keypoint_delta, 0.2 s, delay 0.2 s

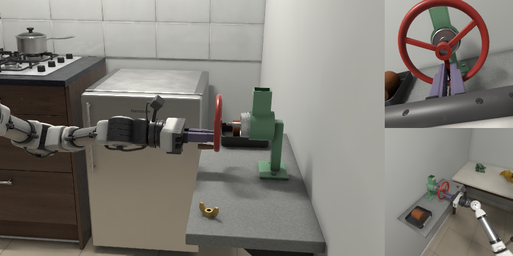R 57 337 912, 100 1 -10, -10 0 -100, 7. Base. Camera 421, 0 33 94, 100 -1 0

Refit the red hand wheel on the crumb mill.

R507501499499500493500500506 B500500500
